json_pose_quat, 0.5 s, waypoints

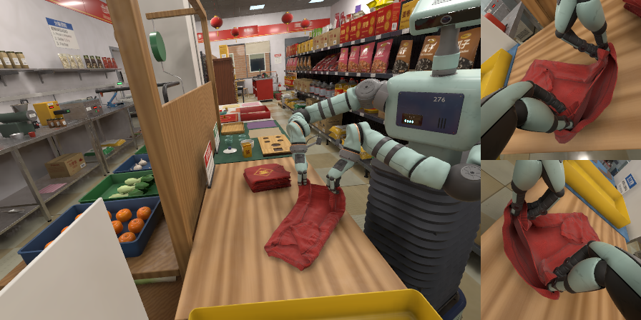R 472 -188 904, -15 -10 -98, 66 73 -18, 0, tips 12 33 106, 19 42 106, 3 44 106. L 419 -81 904, -17 -6 -98, -98 -5 17, 0, tips 13 -36 105, 18 -49 105, 2 -44 105. Base. Camera 1003 413 1333, -39 -84 -37, -89 45 -10
{"right": {"position": [0.472, -0.188, 0.904], "rotation": [0.052, -0.361, -0.928, 0.074], "gripper": 0.000, "thumb": [0.012, 0.033, 0.106], "index": [0.019, 0.042, 0.106], "middle": [0.003, 0.044, 0.106]}, "left": {"position": [0.419, -0.081, 0.904], "rotation": [0.081, 0.724, -0.684, -0.039], "gripper": 0.000, "thumb": [0.013, -0.036, 0.105], "index": [0.018, -0.049, 0.105], "middle": [0.002, -0.044, 0.105]}, "base": [0.000, 0.000, 0.000]}

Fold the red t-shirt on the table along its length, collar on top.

{"right": {"position": [0.511, -0.166, 0.933], "rotation": [0.084, -0.358, -0.925, 0.096], "thumb": [0.015, 0.059, 0.095], "index": [0.016, 0.027, 0.098], "middle": [0.004, 0.034, 0.101]}, "left": {"position": [0.456, -0.060, 0.933], "rotation": [0.124, 0.721, -0.680, -0.044], "thumb": [0.014, -0.058, 0.096], "index": [0.017, -0.037, 0.100], "middle": [0.003, -0.037, 0.102]}}
